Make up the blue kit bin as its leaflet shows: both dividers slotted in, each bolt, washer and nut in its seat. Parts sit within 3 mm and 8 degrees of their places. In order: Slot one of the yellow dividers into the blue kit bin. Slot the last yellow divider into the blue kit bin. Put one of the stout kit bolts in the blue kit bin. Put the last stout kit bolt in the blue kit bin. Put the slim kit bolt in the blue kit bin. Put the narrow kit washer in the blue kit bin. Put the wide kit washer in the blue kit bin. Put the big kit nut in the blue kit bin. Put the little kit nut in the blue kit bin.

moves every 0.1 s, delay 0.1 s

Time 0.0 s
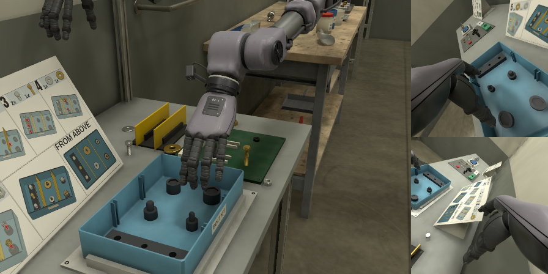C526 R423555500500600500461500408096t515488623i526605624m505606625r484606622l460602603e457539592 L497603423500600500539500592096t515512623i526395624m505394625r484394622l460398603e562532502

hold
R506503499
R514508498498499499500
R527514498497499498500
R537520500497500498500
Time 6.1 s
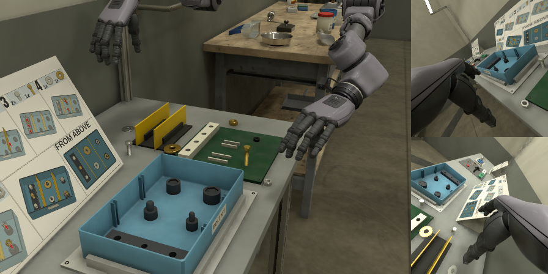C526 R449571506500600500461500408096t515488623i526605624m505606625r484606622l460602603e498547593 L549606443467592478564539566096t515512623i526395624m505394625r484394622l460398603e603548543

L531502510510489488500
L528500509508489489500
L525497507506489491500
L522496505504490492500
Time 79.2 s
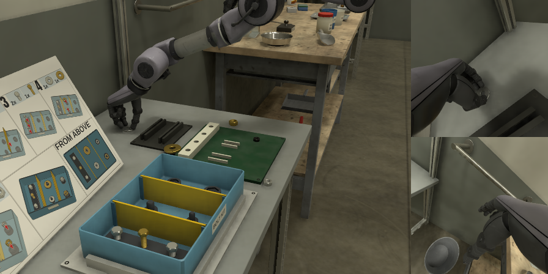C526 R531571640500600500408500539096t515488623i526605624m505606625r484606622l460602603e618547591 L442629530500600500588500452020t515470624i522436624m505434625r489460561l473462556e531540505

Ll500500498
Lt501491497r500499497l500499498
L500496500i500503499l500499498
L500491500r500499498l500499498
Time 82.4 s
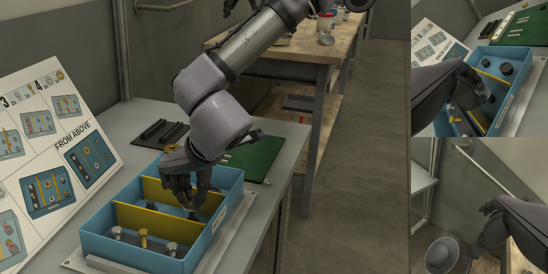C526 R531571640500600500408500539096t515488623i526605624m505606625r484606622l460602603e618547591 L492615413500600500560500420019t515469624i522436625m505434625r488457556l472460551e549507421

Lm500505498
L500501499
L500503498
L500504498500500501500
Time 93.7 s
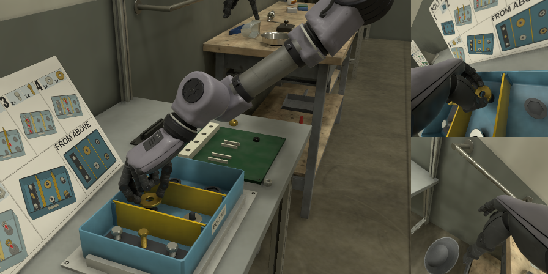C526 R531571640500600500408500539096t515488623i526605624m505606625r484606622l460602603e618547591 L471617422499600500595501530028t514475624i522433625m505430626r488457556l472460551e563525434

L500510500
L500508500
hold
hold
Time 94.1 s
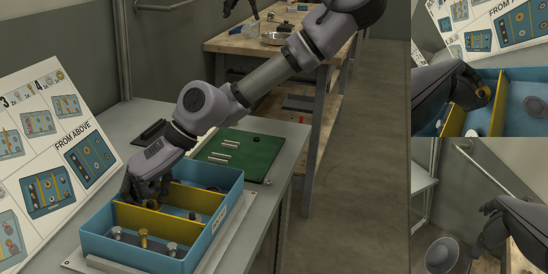C526 R531571640500600500408500539096t515488623i526605624m505606625r484606622l460602603e618547591 L471622422499600500595501530028t514475624i522433625m505430626r488457556l472460551e562528438

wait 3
L500500500t502490498i500502499m500505498r500501502l500501501
Lt501500500i500496500m500499499r500501505l501502505
Lt501507500i501492500m500495500r500503507l500501506
Lt500508500i501491500m500495500r500502507l500501505
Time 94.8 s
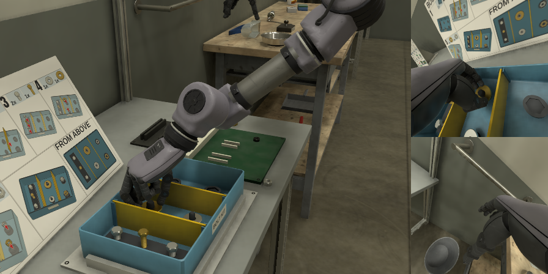C526 R531571640500600500408500539096t515488623i526605624m505606625r484606622l460602603e618547591 L471622422499600500595501530029t515474624i522433625m505429625r488458558l473461553e561528438

Lr500501505l500501504
Li500498500r500500503
hold
L500499500
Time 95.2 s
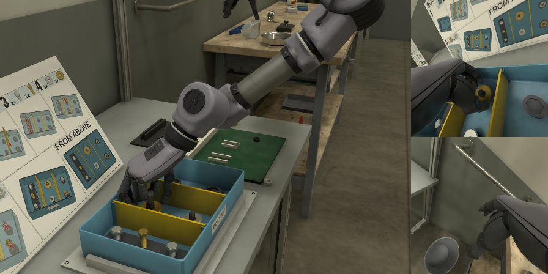C526 R531571640500600500408500539096t515488623i526605624m505606625r484606622l460602603e618547591 L471622422499600500595501530043t515482624i523424625m505424625r489460566l473463559e561528438

L500492500
L500484500
L500473499
L500467499
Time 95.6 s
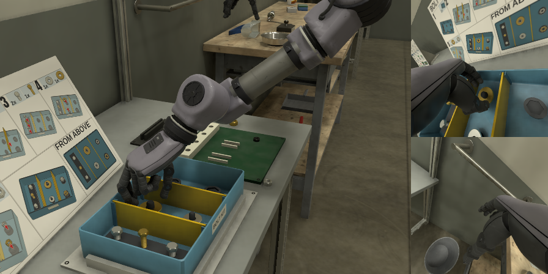C526 R531571640500600500408500539096t515488623i526605624m505606625r484606622l460602603e618547591 L471617422499600500595501530043t515482624i523425625m505424625r489460566l473463559e563526435

L500471500
L500480501501500500500
L500491501
hold
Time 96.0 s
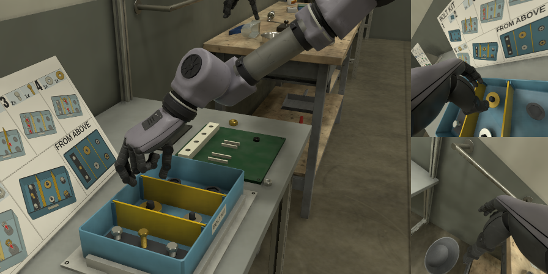C526 R531571640500600500408500539096t515488623i526605624m505606625r484606622l460602603e618547591 L471607422499600500595501530043t515482624i523425625m505424625r489460566l473463559e564516426

hold
hold
B499496500
B495486500
B491471499
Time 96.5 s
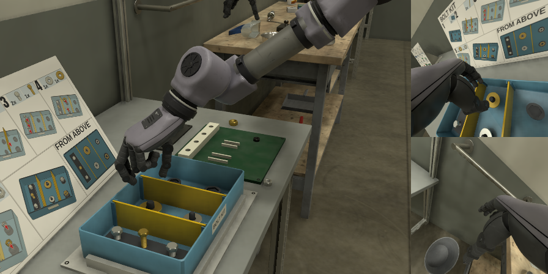C526 R531571640500600500408500539096t515488623i526605624m505606625r484606622l460602603e618547591 L471606422499600501595501530043t515482624i523425625m505424625r489460566l473463559e564515425

B486457499
B483447499
L502501502 B483444499
B484446498
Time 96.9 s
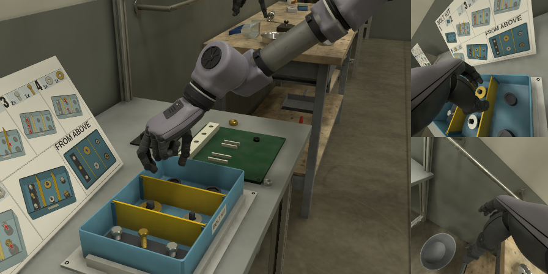C526 R540571651500600500408500539096t515488623i526605624m505606625r484606622l460602603e629547604 L479606433499600501596501530043t515482624i523425625m505424625r489460566l473463559e575515438

B486454499
B489467499
B494483500
hold
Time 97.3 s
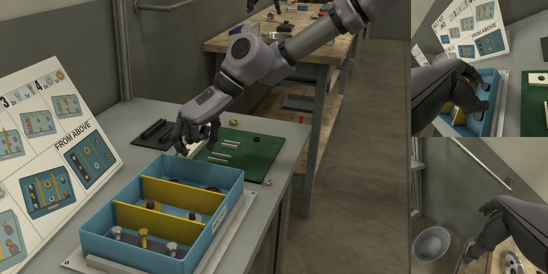C526 R555571669500600500408500539096t515488623i526605624m505606625r484606622l460602603e642547619 L494607451499600501596501529043t515482624i523425625m505424625r489460566l473463559e588515454

hold
hold
hold
hold
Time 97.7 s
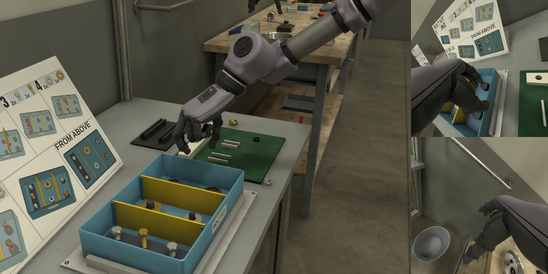C526 R556571670500600500408500539096t515488623i526605624m505606625r484606622l460602603e643547620 L495606452499600501596501529043t515482624i523425625m505424625r489460566l473463559e588515454

hold
hold
Lt500504501i500495501m500506497
Lt500513502i501485502m500521485
Lt500523500i502476500m500528469
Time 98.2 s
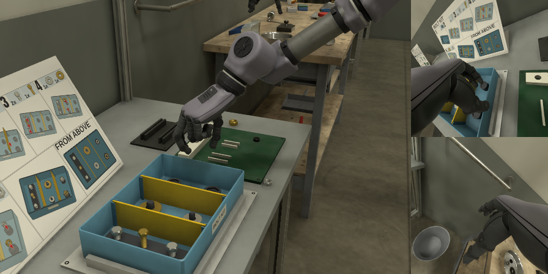C526 R556571670500600500408500539096t515488623i526605624m505606625r484606622l460602603e643547620 L495606452499600501596501529045t514484625i523422626m505427624r489460566l473463559e588515455

Lt500525498i502477498m500525456
Lt501518497i502485497m500513468
Lm500504480
Lm500500492
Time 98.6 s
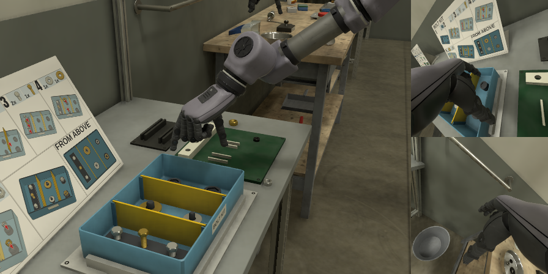C526 R556571670500600500408500539096t515488623i526605624m505606625r484606622l460602603e643547620 L495606452499600501596501529069t515510624i526397625m505457580r489460566l473463559e588515455

Li500499500
hold
L501500502t500493501i499508501
L502500510500502500500t500489501i499512501
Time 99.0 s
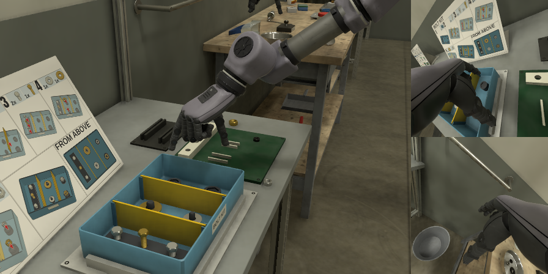C526 R556571670500600500408500539096t515488623i526605624m505606625r484606622l460602603e643547620 L495606452499600501596501529071t515512623i526395624m505456574r489460566l473463559e588515455

L506500520500505500500t500487501i499513501
L510500535500509500500t500488500i499511500
L513500547500513500500t500489500i499511500
L516500559500516500500t500489500i499511500
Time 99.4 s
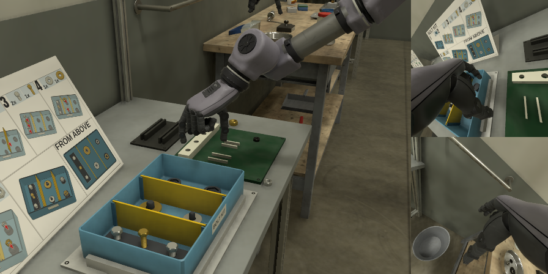C526 R556571670500600500408500539096t515488623i526605624m505606625r484606622l460602603e643547620 L497606460499600500597501523051t515498624i525409626m505456574r489460566l473463559e591516456

L517500564500518500500t500489500i499511500
L519500567500519499500t500488500i499511500
L518500565501519499500t500490500i500505500
L517500565501519500500i500505500
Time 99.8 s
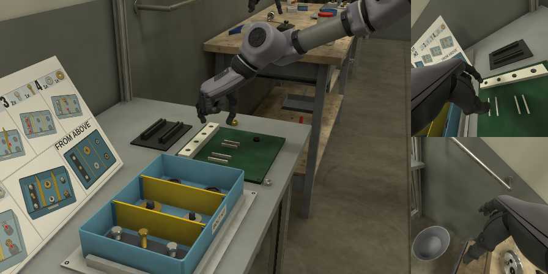C526 R556571670500600500408500539096t515488623i526605624m505606625r484606622l460602603e643547620 L506606489499600500600501495028t515483624i523425625m505456574r489460566l473463559e600524464

L518501566501519500500t500503500
L518501567500519499500t499503500i500500501
L518503564500518499500t499500500i500502500
L517508565501518499500t500496500i500503500
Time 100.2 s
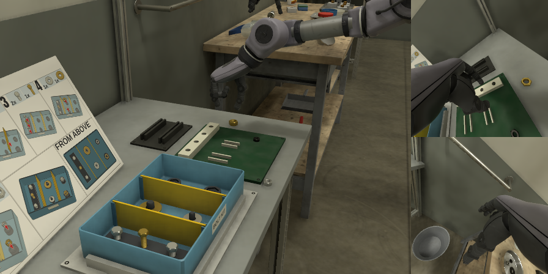C526 R556571670500600500408500539096t515488623i526605624m505606625r484606622l460602603e643547620 L513606516499600500595500468027t515483624i523427626m505456574r489460566l473463559e609535482

L516515557501517499500t500499500i500502499
L511525541500516499500t500498500
L507532524500513500500
L503529509501508500500t500498500
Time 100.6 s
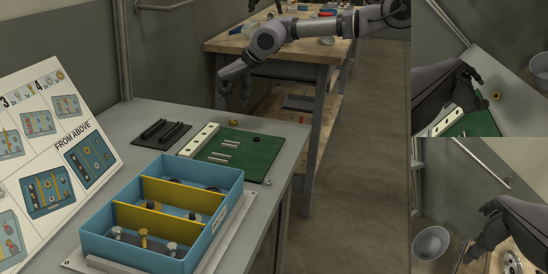C526 R556571670500600500408500539096t515488623i526605624m505606625r484606622l460602603e643547620 L518613536500600499586500449023t515480624i523429625m505456574r489460566l473463559e614542504

L501519502
L499509499
L500503500
hold
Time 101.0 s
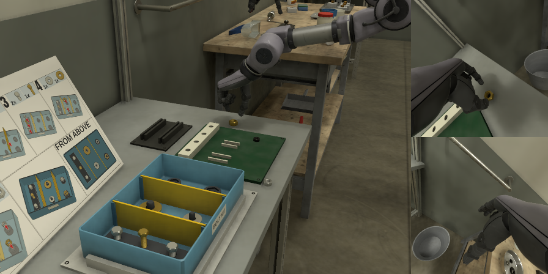C526 R556571670500600500408500539096t515488623i526605624m505606625r484606622l460602603e643547620 L519621539500600500582500443021t515478624i523429625m505456574r489460566l473463559e611544506

hold
L500505499500501500500
L500510499
L500514499
L500516500
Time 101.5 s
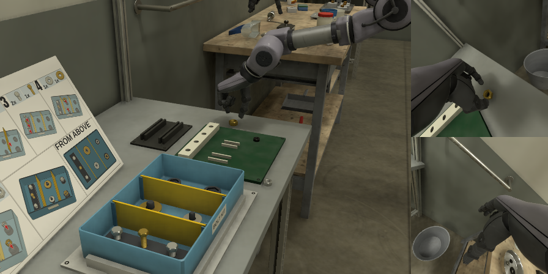C526 R556571670500600500408500539096t515488623i526605624m505606625r484606622l460602603e643547620 L519623538500600500582500442021t515478624i523429625m505456574r489460566l473463559e610544506

L500513500
L500508500
L500504500
hold
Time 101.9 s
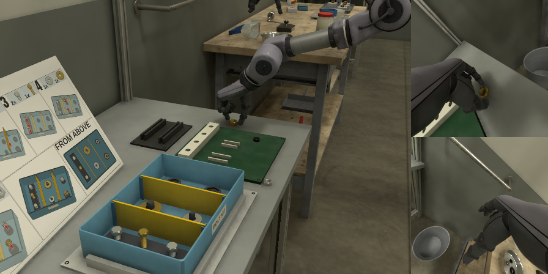C526 R556571670500600500408500539096t515488623i526605624m505606625r484606622l460602603e643547620 L519629538500600500582500442021t515478624i523429625m505456574r489460566l473463559e608544507

hold
Lt500499500
Lt500495500i500503500
hold
Lt500495500
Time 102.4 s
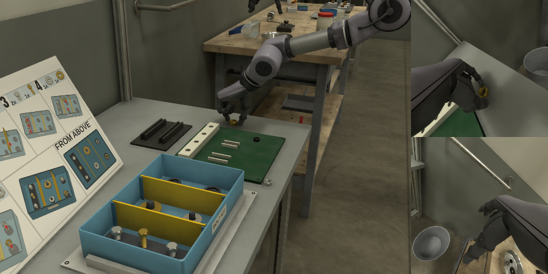C526 R556571670500600500408500539096t515488623i526605624m505606625r484606622l460602603e643547620 L519629538500600500582500442018t515476624i523430625m505456574r489460566l473463559e608545508

Lt500496500i500503500
Lt500496500i500503500
Lt500496500i500503500
Lt500496500i500503500
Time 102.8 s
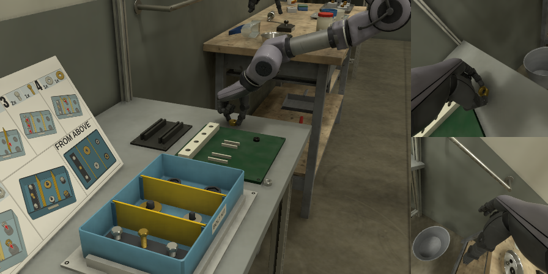C526 R556571670500600500408500539096t515488623i526605624m505606625r484606622l460602603e643547620 L519629538500600500582500442011t515471624i522433625m505456574r489460566l473463559e608545508

Lt500501500i500503500
Lt500497499
Lt501491497i499508497m500500498r500500498l500500498
Lt502484495i499512496m500500497r500500497
Li499513495m500500497l500500497
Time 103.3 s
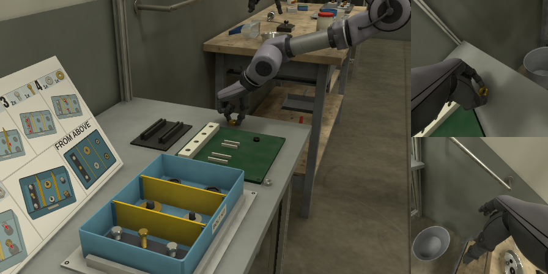C526 R556571670500600500408500539096t515488623i526605624m505606625r484606622l460602603e643547620 L519629538500600500582500442010t515470624i522435625m505456574r489460566l473463559e608545508

Li499513496m500500497r500500497
Lm500500497r500500497l500500498
Lt503486496m500500497l500500498
Lm500500497r500500497l500500498
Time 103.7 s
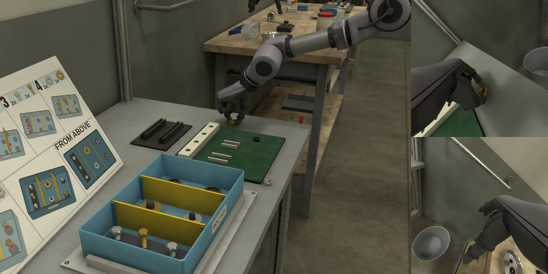C526 R556571670500600500408500539096t515488623i526605624m505606625r484606622l460602603e643547620 L519629538500600500582500442008t514468624i522436625m505456570r489460562l473463556e608545508

L500499500
L500494500m500500497r500499497l500499498
L500488500500499499500
L500478500500496499500
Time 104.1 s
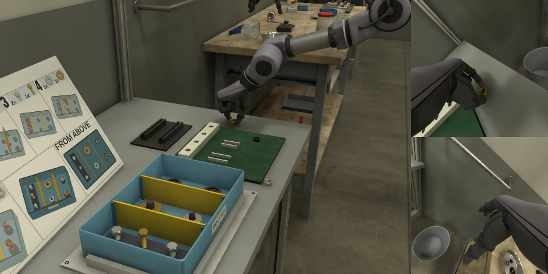C526 R556571670500600500408500539096t515488623i526605624m505606625r484606622l460602603e643547620 L519628538500600500582500442008t514468624i522435625m505456566r489460558l473462554e609544507

L500469498500492500500m500499497r500499499l500499498
L498460488500486500500
L496457475500481500500
L493466458500479500500r500499499l500499499
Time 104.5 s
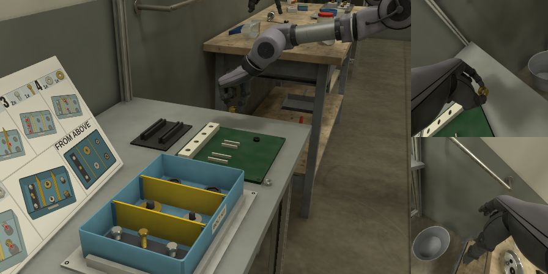C526 R556571670500600500408500539096t515488623i526605624m505606625r484606622l460602603e643547620 L519616537501600500588500452008t514468624i522435625m505455563r488458557l473461552e614543505

L491479445500478500500
L489490437499478500500
L489496437499478500500
L490500436499477500500
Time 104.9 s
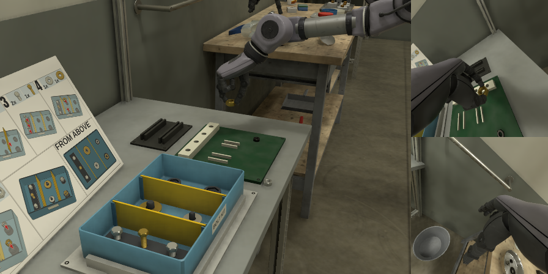C526 R556571670500600500408500539096t515488623i526605624m505606625r484606622l460602603e643547620 L515605516501600501598499481008t514468624i522435625m505455563r488457556l472460551e614536487

L490500436499477501500
L489500436499478501500
L489501435500478500500
L489501434500477500500
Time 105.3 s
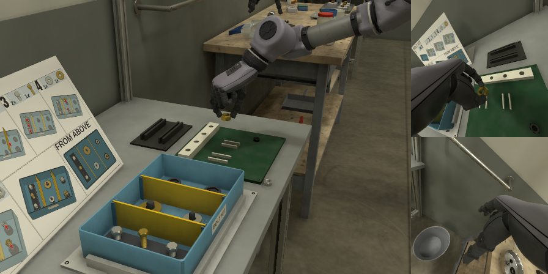C526 R556571670500600500408500539096t515488623i526605624m505606625r484606622l460602603e643547620 L511605490500600501599500514008t514468624i522435625m505455562r488457556l472460551e607526467

L490501434499477500500
L490501436499477500500
L490502436499477500500
L490505436499477500500t504487496i499514495
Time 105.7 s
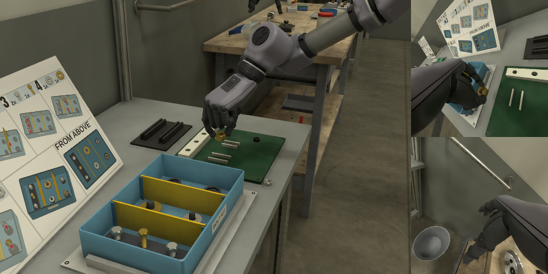C526 R556571670500600500408500539096t515488623i526605624m505606625r484606622l460602603e643547620 L507605463500600501590499545008t514468624i522435625m505455562r488457556l472460551e597515456

L490510441499479500500
L492519455499481500500
L495527471499484500500
L499527489499489500500
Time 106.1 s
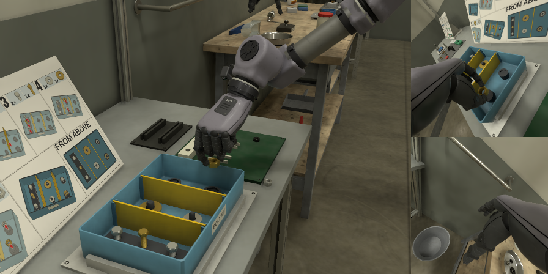C526 R556571670500600500408500539096t515488623i526605624m505606625r484606622l460602603e643547620 L503609438500600501572499569008t515468624i522436625m505455562r488457556l472460551e589516456

L501521498499495500500
L501512500
hold
hold
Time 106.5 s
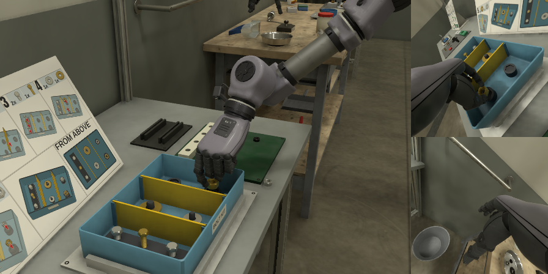C526 R556571670500600500408500539096t515488623i526605624m505606625r484606622l460602603e643547620 L503618435500600500565500576008t515468624i522436625m505455562r488457556l472460551e587525463

L500500501
L500501501500499500500
L500503501499499500500
L501506501
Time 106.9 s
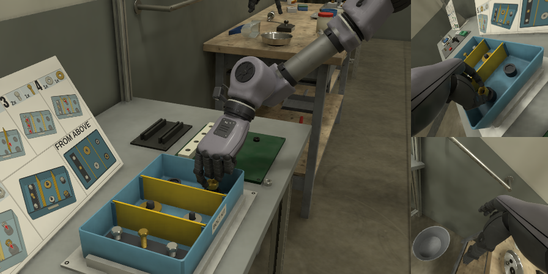C526 R556571670500600500408500539096t515488623i526605624m505606625r484606622l460602603e643547620 L502618435500600500564500577008t515468624i522436625m505455562r488457556l472460551e586525464

L501506502499500500500
L500504501
L499503500
L500503500
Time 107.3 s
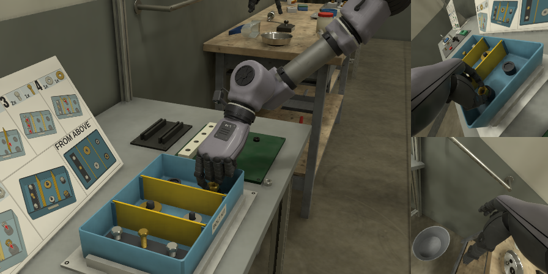C526 R556571670500600500408500539096t515488623i526605624m505606625r484606622l460602603e643547620 L503620436500600499564501577008t515468624i522436625m505455562r488457556l472460551e586527466

hold
hold
hold
hold
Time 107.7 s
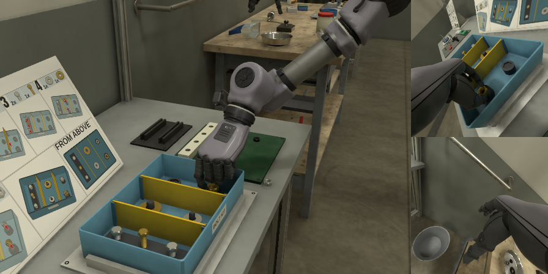C526 R556571670500600500408500539096t515488623i526605624m505606625r484606622l460602603e643547620 L503621436500600499564501577008t515468624i522436625m505455562r488457556l472460551e586527467

Lt502490497i499510497
Lt501497499i500504499
Lt500501500i500499500
hold
Li500499500
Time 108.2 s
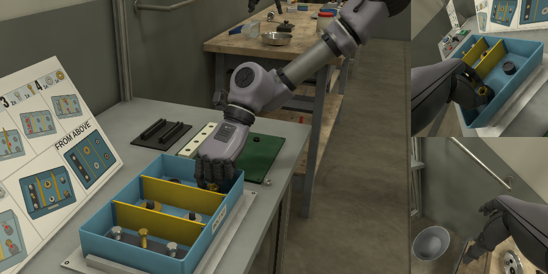C526 R556571670500600500408500539096t515488623i526605624m505606625r484606622l460602603e643547620 L503621436500600499564501577010t515470624i522435625m505455562r488457556l472460551e586527467

Lt500501500
Li500499500
Lt500501500
hold
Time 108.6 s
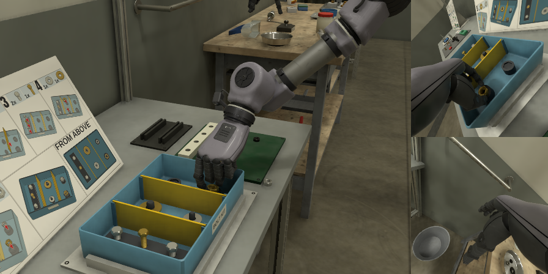C526 R556571670500600500408500539096t515488623i526605624m505606625r484606622l460602603e643547620 L503621436500600499564501577012t515471624i522433625m505455562r488457556l472460551e586527467

Lt500503500m500501503r500501503l500501502
Lt500504500m500501506r500502506l501502505
Lm500500507r500503507l501502507
L500494500m500500506r500501506
L500486500t500501500i500499500m500500506r500500504l500500504
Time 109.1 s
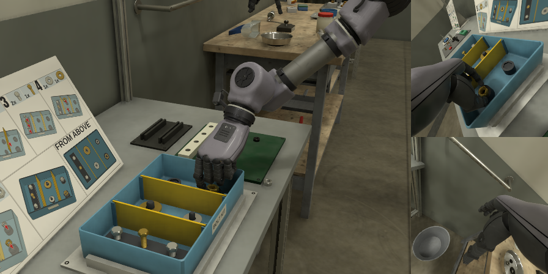C526 R556571670500600500408500539096t515488623i526605624m505606625r484606622l460602603e643547620 L503621436500600499564501577015t515474624i522433625m505456568r489459561l473462555e586527467

L503478501500498500500r500500503l500500502
L509475504500495500500
L523481514500493500500l500500501
L537487523501491500500
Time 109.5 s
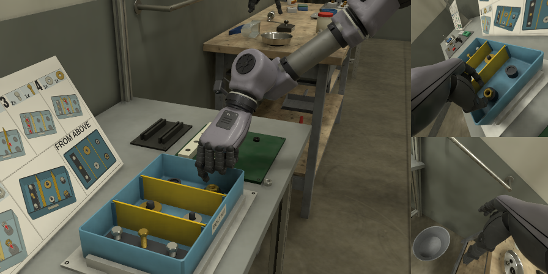C526 R556571670500600500408500539096t515488623i526605624m505606625r484606622l460602603e643547620 L504613436500600499561501579016t515475624i522432625m505456573r489460566l473462559e589521460

L547495528501489500500
L550500529501488500500
L548507529501489500500
L543514526501490500500
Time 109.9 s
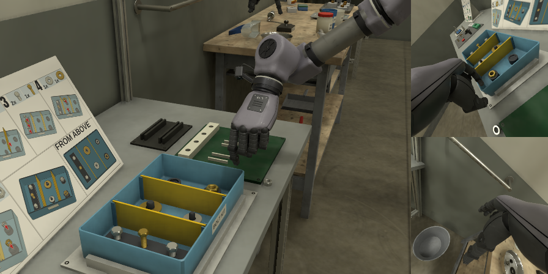C526 R556571670500600500408500539096t515488623i526605624m505606625r484606622l460602603e643547620 L522610447499600499549501587016t515475624i522432625m505456574r489460566l473462560e602516457

L529522518501491499500
L515527510501493499500
L504523504501496500500
L502516501500498500500
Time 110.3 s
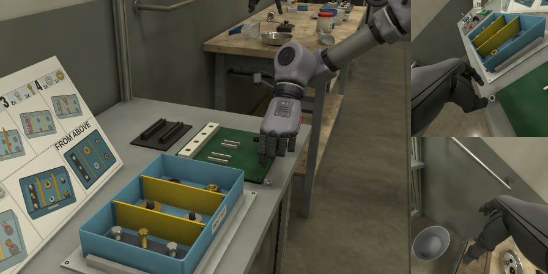C526 R556571670500600500408500539096t515488623i526605624m505606625r484606622l460602603e643547620 L534618455500600500538500593017t515475624i522432625m505456574r489460566l473462560e611524466

L501508500
hold
hold
L500500499
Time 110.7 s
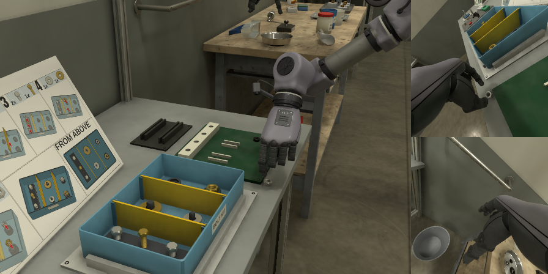C526 R556571670500600500408500539096t515488623i526605624m505606625r484606622l460602603e643547620 L535622455500600500536500593017t515475624i522432625m505456574r489460566l473462560e611527470

hold
L500504500
L499508500
L499512500
L499513500
